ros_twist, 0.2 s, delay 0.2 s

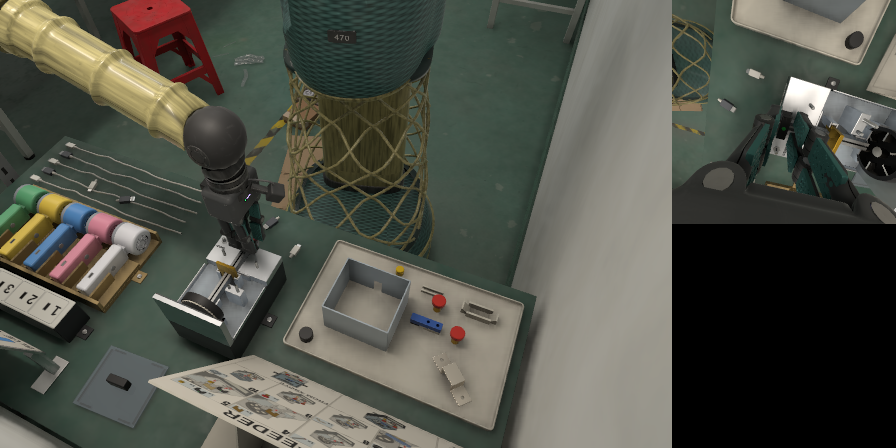R 671 -103 122, 0 0 -100, 97 -26 0, 19. Base. Camera 1140 167 815, -59 -13 -79, -17 98 -4

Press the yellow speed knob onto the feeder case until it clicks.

twist: {linear: {x: -0.003, y: 0.055, z: 0.066}, angular: {x: 0.00, y: 0.01, z: 0.35}}
gripper: {position: 0.019}
cmd_vel: {linear: {x: 0.000, y: 0.000}, angular: {z: 0.00}}
